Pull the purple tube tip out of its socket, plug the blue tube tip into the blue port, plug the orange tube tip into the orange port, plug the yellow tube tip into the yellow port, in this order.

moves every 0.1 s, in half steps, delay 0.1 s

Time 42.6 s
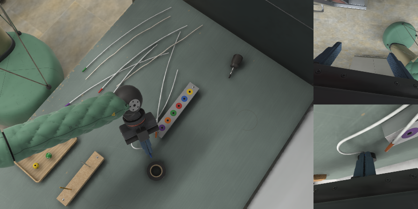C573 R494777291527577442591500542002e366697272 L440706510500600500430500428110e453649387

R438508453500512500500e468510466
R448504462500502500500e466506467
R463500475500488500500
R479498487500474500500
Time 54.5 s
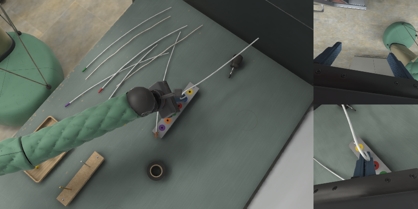C573 R526772339567570525535500406002e372728277 L440705510500600500430500428110e453649387

R496502500500528500500
R496506500500520500500
R495512498
R495516498499504503500
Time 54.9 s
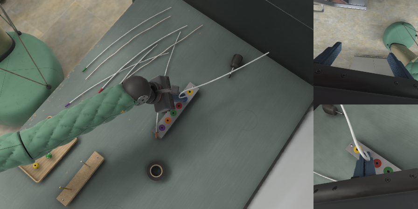C573 R526773339571570512517500402002e373727277 L440705510500600500430500428110e453649387

R497518499
R497520499
R497520499
hold
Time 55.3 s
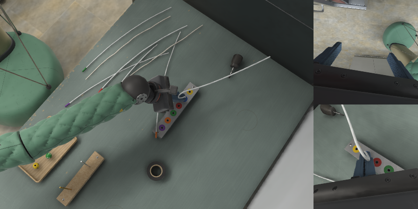C573 R526774339572569512516500401002e373728277 L440705510500600500430500428110e453649387

hold
R498514501
R498508501
R498502501
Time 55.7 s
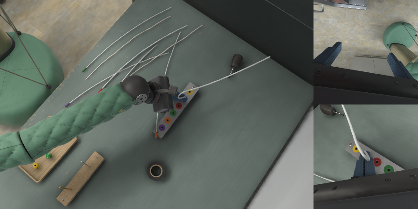C573 R526774339571569512516500401002e373728277 L440706510500600500430500428110e453650387

R498498501
R497496499e512496512
hold
hold
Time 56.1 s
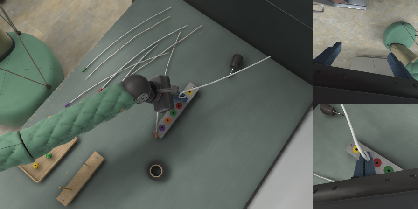C573 R526773339570570511516500401002e373726277 L440705510499600500430500428110e453649387

hold
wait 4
R497504499
R497508499
R496512500
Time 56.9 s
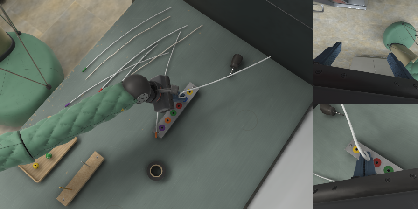C573 R526773339570570512516500401002e373726277 L440705510500600500430500428110e453649387

R496516500
R498520501
R498522501
R498524501
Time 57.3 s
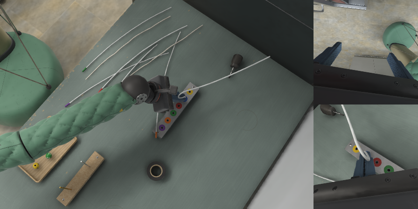C573 R526773339572569512516500401002e373727277 L440705510500600500430500428110e454649387

R500524500
R500524500
R500522500
R500518500
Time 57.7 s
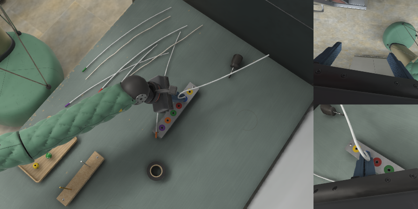C573 R526774339572568512516500401002e373727277 L440705510500600500430500428110e454650387

R500510500
R500502500
R500496500
R498496501
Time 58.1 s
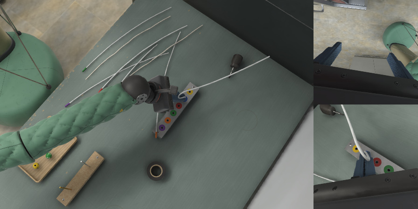C573 R526773339571570512516500401002e373727277 L440706510499600500430500428110e454650387

R496496502
hold
hold
hold
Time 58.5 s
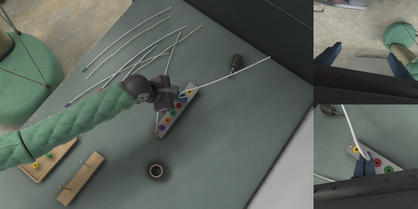C573 R526773339570570511516500401002e373726278 L440705510500600500430500428110e453649387

R497498499
R497496499500498500516
hold
hold
hold
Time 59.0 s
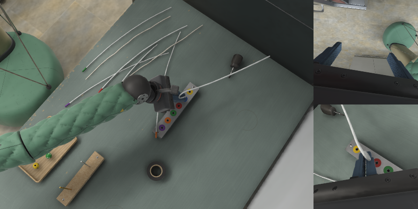C573 R526773339570570512517500401018e373726277 L440705510500600500430500428110e453649387

hold
R494494501
R489494500
R481494497
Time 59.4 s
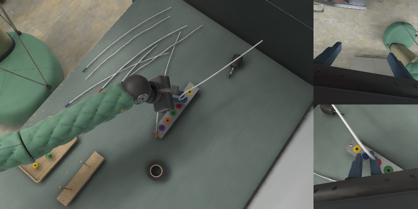C573 R525773339570570512517500401018e373726277 L440705510500600500430500428110e453649387

R474494496e494498492
R470492496e493498490
R471492498
R478496494
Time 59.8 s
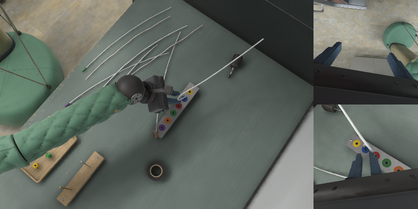C573 R520772338570570512517500401018e369725273 L440705510500600500430500428110e453649387

R488498499
R494498501
hold
hold
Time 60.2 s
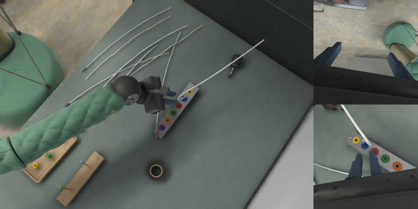C573 R518772338570570512517500401018e368725272 L440705510499600500430500428110e453649387

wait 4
R498496501500500500505
R501496502500500500523
R505496502
R507496501500502500525
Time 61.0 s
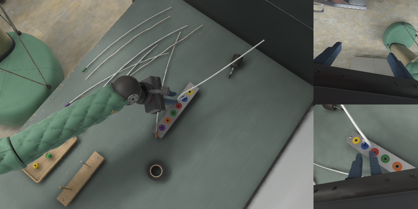C573 R519772338570570512517500401030e369725272 L440705510500600500430500428110e453649387

R514494502
R519494505
R522494506
R523494503
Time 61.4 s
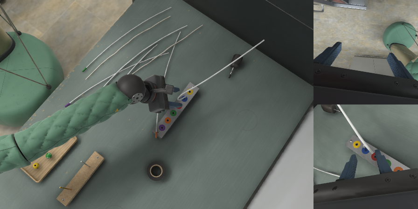C573 R522772338570571511516500401044e371725275 L440705510500600500430500428110e453649387

R517494504
R509494500
hold
hold
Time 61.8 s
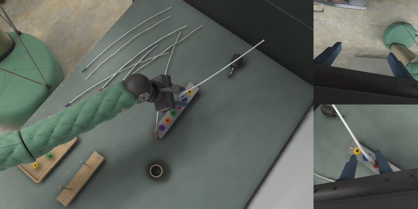C573 R527771339570571511516500401044e374725278 L440706510499600500430500428110e453649387

R496496502500500500485
hold
hold
hold
